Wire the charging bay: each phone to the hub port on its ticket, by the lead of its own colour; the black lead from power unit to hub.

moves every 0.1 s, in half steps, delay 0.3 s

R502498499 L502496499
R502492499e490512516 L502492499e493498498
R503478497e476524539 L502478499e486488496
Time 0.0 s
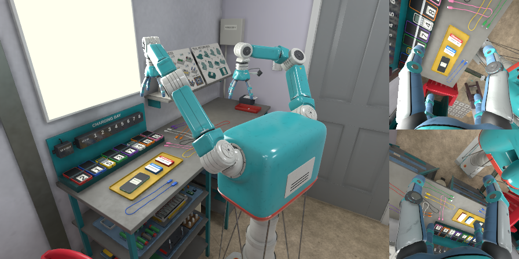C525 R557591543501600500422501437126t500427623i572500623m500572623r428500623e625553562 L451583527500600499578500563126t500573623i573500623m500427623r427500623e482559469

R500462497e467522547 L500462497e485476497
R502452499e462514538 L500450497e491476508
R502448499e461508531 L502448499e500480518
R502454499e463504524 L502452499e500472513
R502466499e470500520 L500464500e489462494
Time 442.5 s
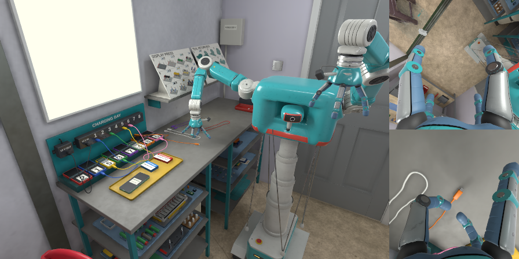C525 R499675589500600500457500410018t500484611i596500609m500515611r404500609e517572639 L609568422500600500417500556126t500573623i573500623m500427623r427500623e659546463

hold
hold
R498498501
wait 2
R503516497499498498500t500499500m500502500
R503536495t500497500m500504500
R502546493499500498500
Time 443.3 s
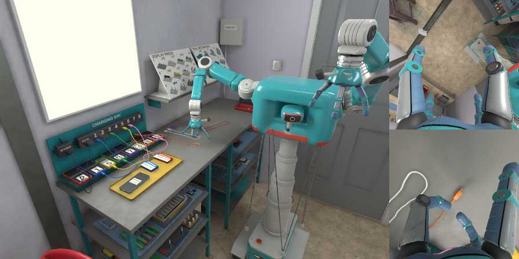C525 R499675589500600500457500410018t500484611i596500609m500515611r404500609e516572639 L609567422500600500417500556126t500573623i573500623m500427623r427500623e659546464

R502548493497500497500
R503540497
R503526500
R501516502
R500508500
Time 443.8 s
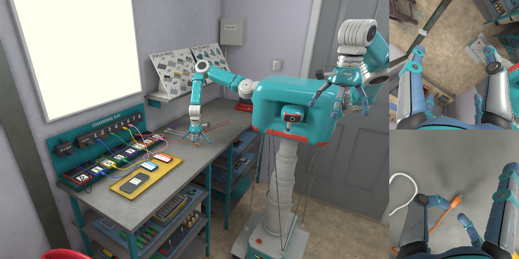C525 R500685588502600499457500410024t500481611i596500609m500519611r404500609e512578636 L609568422500600500417500556126t500573623i573500623m500427623r427500623e659546463

R500504500
Rm500500501r499500499
hold
Rr499500499
R501500502t500503501m500497501
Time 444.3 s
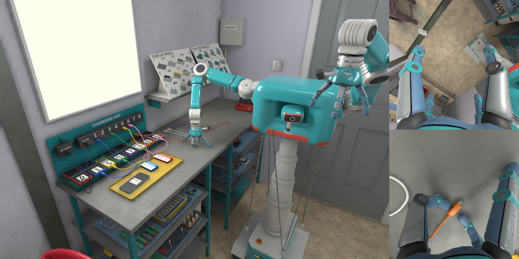C525 R500689588502600499457500410024t500481610i596500609m500518610r403500608e510581634 L609567422500600500417500556126t500573623i573500623m500427623r427500623e659546463

Rt500504501m500496501r501500501
R501498502t500504501
Rt500504501m500496501
Rt500504500m500495500
Rt500504500m500495500
Rt500504500m500495500
Rt500501499m500497498
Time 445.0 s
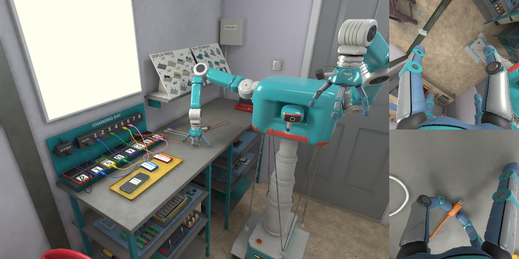C525 R500689588502600499457500410015t500486611i596500609m500514611r404500608e510581634 L609568422500600500417500556126t500573623i573500623m500427623r427500623e659546463

Rt500506495i498500502m500490492r502500502
Rt500510491i495500504m500484486r505500504
Rt500511491i493500505m500484486r506500505
Rt500511492i494500504m500483487
Ri495500504m500484488
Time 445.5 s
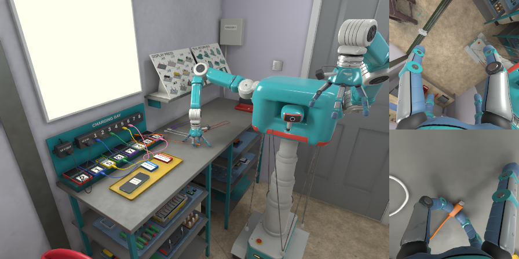C525 R500689587502600499457500409008t500489610i595500609m500511610r404500609e510581634 L609568422500600500417500556126t500573623i573500623m500427623r427500623e659546463

Ri494500504r505500504
Rr505500504
hold
Ri494500504m500483487r505500504
hold
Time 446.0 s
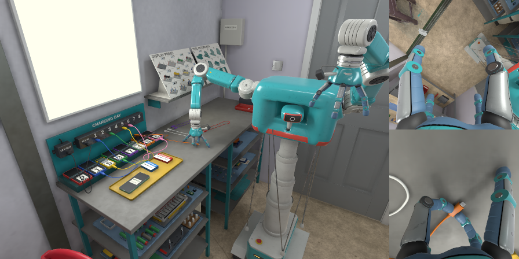C525 R500689588502600499457500409007t500490610i589500615m500510610r406500610e510580634 L609567422500600500417500556126t500573623i573500623m500427623r427500623e659546463

hold
hold
hold
hold
hold
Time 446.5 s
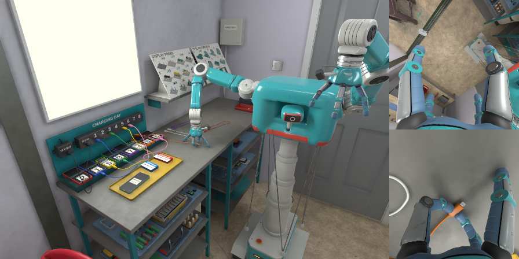C525 R500689588502600499457500409007t500490610i587500615m500510610r406500611e510580634 L609567422500600500417500556126t500573623i573500623m500427623r427500623e659546463

hold
hold
hold
hold
hold
